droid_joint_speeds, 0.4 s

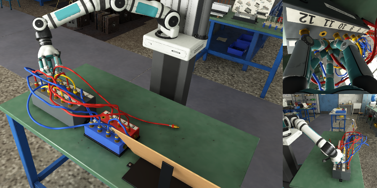R joints 31 63 47 38 76 -102, 762 -236 164, 27 53 -80, 41 69 59, 14, tips 0 -22 144, 15 -6 147, 8 8 145, -6 9 145, -13 -1 146. Torso joints 702. Base. Camera 1390 678 798, -70 -44 -57, -57 82 6

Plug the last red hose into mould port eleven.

[0.00, 0.02, -0.02, 0.00, 0.01, 0.01, 1.00, 0.000, 0.000, 0.000, 0.000, 0.000, 0.000, 0.000, 0.000, 0.000, 0.000, 0.000, 0.000, 0.000, 0.000, 0.000, 0.000, 0.000, 0.000, 0.000]
